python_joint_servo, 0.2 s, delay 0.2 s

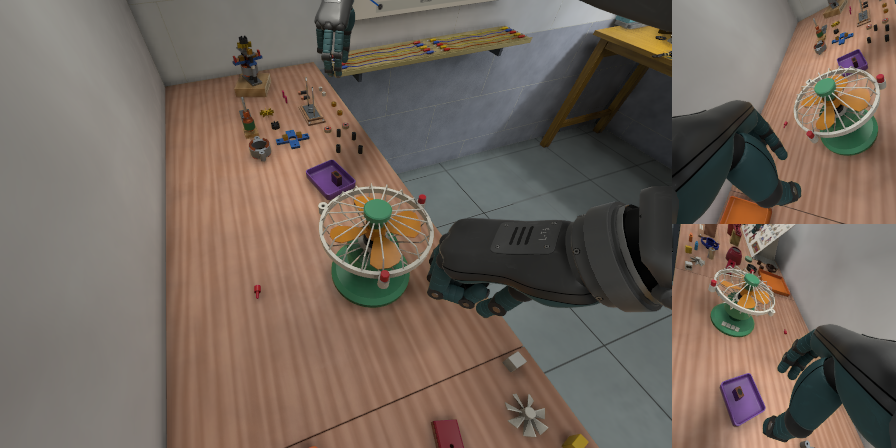R joints 72 109 -96 133 103 -38 -40, 327 -356 273, -1 0 -100, 63 78 0, 56, tips 14 12 125, 24 82 125, 7 82 126, -10 40 66. L joints 16 69 -34 132 66 -55 -4, 394 196 262, 0 1 -100, -58 81 0, 18, tips 15 -23 125, 15 -70 125, 6 -43 74, -10 -40 66. Torso joints 485. Base. Camera 568 296 560, -21 -61 -76, -94 34 -1
right.servo_j([1.261, 1.897, -1.678, 2.322, 1.795, -0.663, -0.703])
right.gripper.move(0.056)
right.move_thumb(0.014, 0.012, 0.125)
right.move_index(0.024, 0.082, 0.125)
right.move_middle(0.007, 0.082, 0.126)
right.move_ring(-0.010, 0.040, 0.066)
left.servo_j([0.286, 1.200, -0.593, 2.311, 1.154, -0.967, -0.068])
left.gripper.move(0.018)
left.move_thumb(0.015, -0.023, 0.125)
left.move_index(0.015, -0.070, 0.125)
left.move_middle(0.006, -0.043, 0.074)
left.move_ring(-0.010, -0.040, 0.066)
torso.move(0.485)
base.move(0.000, 0.000, 0.000)

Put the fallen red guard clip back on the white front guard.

right.servo_j([1.259, 1.896, -1.678, 2.322, 1.792, -0.661, -0.700])
right.gripper.move(0.055)
right.move_thumb(0.015, 0.012, 0.125)
right.move_index(0.024, 0.083, 0.125)
right.move_ring(-0.010, 0.041, 0.066)
left.servo_j([0.266, 1.289, -0.560, 2.309, 1.302, -0.924, -0.202])
left.move_middle(0.006, -0.043, 0.073)
left.move_ring(-0.010, -0.040, 0.065)
